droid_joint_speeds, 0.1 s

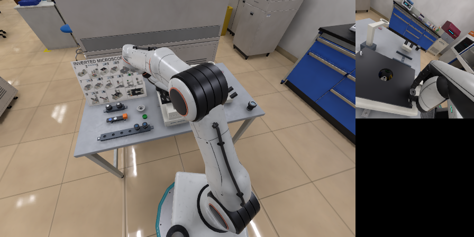R joints -40 31 78 -67 115 92, 566 267 889, 0 0 -100, 8 -100 0, 9, tips 19 44 176, 25 85 178, 9 63 98, -14 59 88, -31 58 80. Torso joints 377. Base. Camera 15 164 1434, 59 5 -80, 9 -100 0

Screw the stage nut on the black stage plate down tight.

[0.00, 0.00, 0.00, 0.00, 0.00, 0.00, 0.95, -0.011, -0.073, 0.014, -0.009, 0.066, 0.015, 0.000, 0.000, 0.000, 0.000, 0.000, 0.000, 0.000, 0.000, 0.000, 0.000, 0.000, 0.000, 0.00]
